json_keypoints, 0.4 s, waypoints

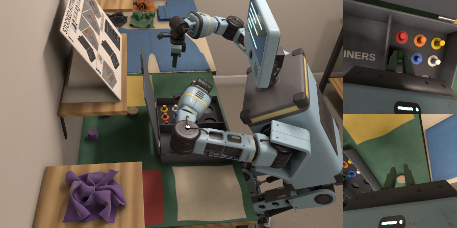R 586 -268 141, 6 1 -100, 20 -98 0, 22. L 492 33 44, 41 12 -90, 27 -96 0, 15. Base. Camera 284 1167 1126, 15 -73 -67, -97 -24 3
{"right": {"points": [579.4, -268.9, 260.7, 582.0, -247.1, 140.9, 590.3, -288.1, 140.9]}, "left": {"points": [442.6, 18.5, 152.6, 497.1, 15.8, 44.3, 487.6, 49.3, 44.3]}, "base": [0.0, 0.0, 0.000]}

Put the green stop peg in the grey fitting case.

{"right": {"points": [579.4, -268.9, 261.0, 582.1, -247.1, 141.2, 590.3, -288.1, 141.2]}, "left": {"points": [439.6, 17.5, 150.3, 493.1, 17.3, 41.9, 485.0, 45.6, 41.8]}, "base": [0.0, -0.2, 0.000]}
